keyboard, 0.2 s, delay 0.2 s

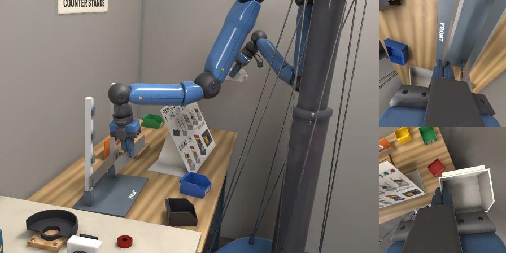R 244 360 2037, -46 87 20, 42 1 91, 7. L -172 540 1338, 15 98 17, -97 10 24, 8. Base. Camera 695, 2 30 95, 100 -8 0

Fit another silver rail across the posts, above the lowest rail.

R> x7 L> a22 r23 s9 q2 j2 x8
